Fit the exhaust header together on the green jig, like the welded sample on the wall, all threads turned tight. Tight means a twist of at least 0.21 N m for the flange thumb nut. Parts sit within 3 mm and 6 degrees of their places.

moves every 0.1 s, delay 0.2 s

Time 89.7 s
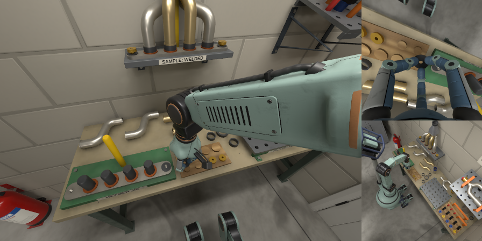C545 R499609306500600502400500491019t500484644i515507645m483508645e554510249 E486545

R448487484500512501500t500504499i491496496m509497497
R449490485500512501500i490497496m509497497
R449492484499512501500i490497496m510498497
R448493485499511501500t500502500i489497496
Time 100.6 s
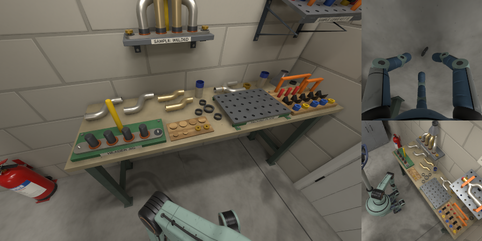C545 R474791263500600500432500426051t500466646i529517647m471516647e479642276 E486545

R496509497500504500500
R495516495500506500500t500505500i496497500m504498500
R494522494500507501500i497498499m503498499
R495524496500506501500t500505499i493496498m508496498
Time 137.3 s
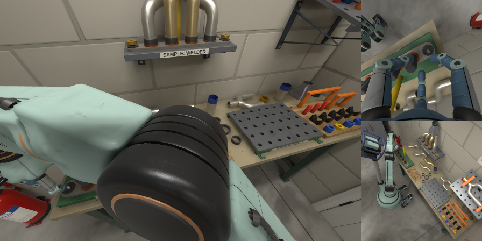C545 R418595286496600500428498569036t500474645i522513645m478513645e507527264 E486545

R555498506m498501501
R555502507499501500500
R555504508499501500500i501501501
R556505509
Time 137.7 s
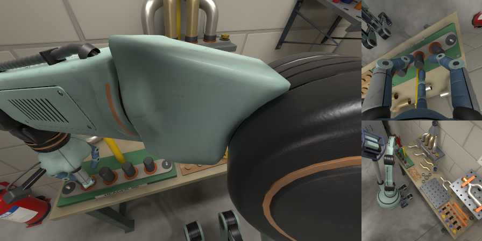C545 R442592288494600499428496569038t500473646i523513646m477513646e530517261 E486545

R553506511
R553507512499501499500
R553508514
R553508516
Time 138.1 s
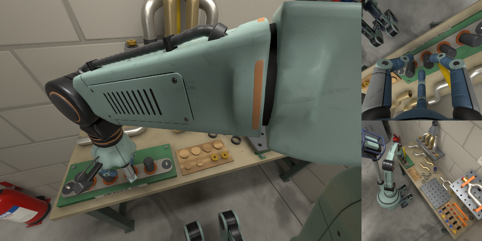C545 R466595293493600498428497570039t500473646i524514647m476514646e548512256 E486545

R552508519501500498500
R551508519
R551508520501501497500
R551509521501501497500
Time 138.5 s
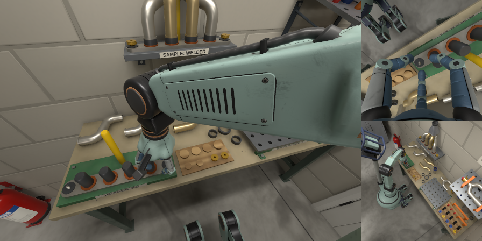C545 R489598300494600497429498570039t500472646i524514647m476514646e557510247 E486545

R551510521501500497500
R551510520502500497500
R552511520502501497500
R550514519
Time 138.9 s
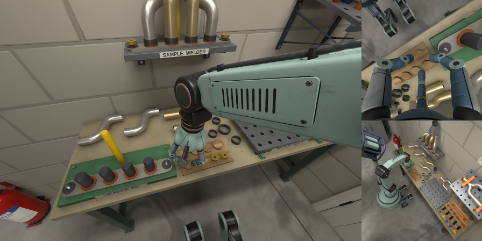C545 R512603309496600498429499571039t500472646i524514647m476514646e556509240 E486545

R542519515501500497500
R533522512
R518519507501500498500
R506514503
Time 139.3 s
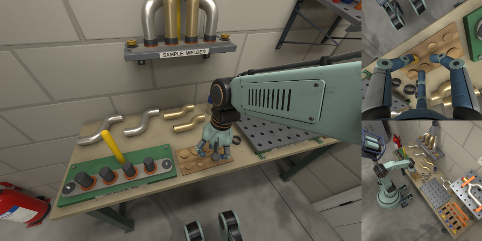C545 R532610315499600499430500571039t500472646i524514647m476514646e551509240 E486545

R501507501
hold
hold
hold
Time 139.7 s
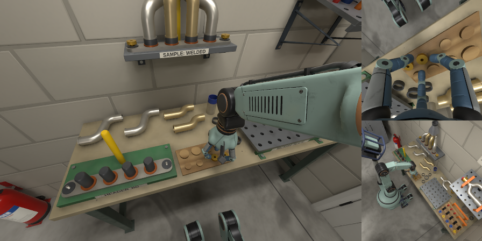C545 R535615317500600500430500571039t500472646i524514647m476514646e551510242 E486545

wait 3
R500506502
R500512504
R500515503
R500513501
